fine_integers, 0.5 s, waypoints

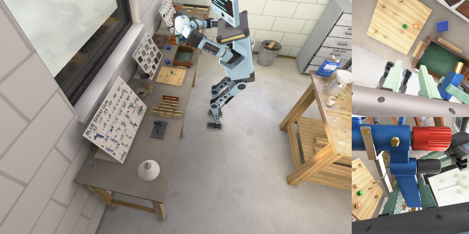R 494 -58 1089, 12 99 -3, 17 1 99, 28. L 514 59 1134, 0 1 -100, 23 -97 0, 33. Base. Camera 255 1608 2079, 10 -60 -79, -98 -18 1
49395,-5828,108937,-3221,-22082,-21701,2844,51446,5936,113374,-31163,-3561,-23,3269,0,0,0

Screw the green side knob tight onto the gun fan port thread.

49620,-6720,108335,-7156,-20435,-19317,23,54322,9160,101750,-31239,-2635,-47,3269,-1,12,1
